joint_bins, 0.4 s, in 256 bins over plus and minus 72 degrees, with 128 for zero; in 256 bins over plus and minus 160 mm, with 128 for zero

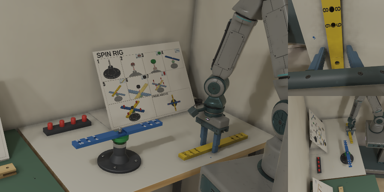R joints 3 24 18 144 -31 15 -59, 350 69 15, 0 0 -100, 98 21 0, 46. Torso joints 484. Camera -607 749 641, 85 -38 -37, -39 -92 5

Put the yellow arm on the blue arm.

128 128 128 128 128 128 128 15 128
